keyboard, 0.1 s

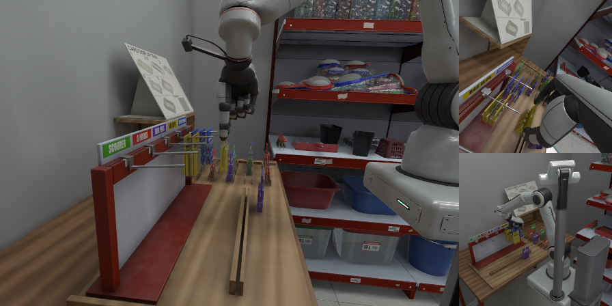R -7 109 713, -6 100 2, 10 -1 99, 42, tips 21 23 177, 21 109 178, 9 64 89, -14 60 80, -31 59 72. Base. Camera 356, 1 24 97, 100 -4 0

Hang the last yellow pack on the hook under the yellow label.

> a5 s1 x15
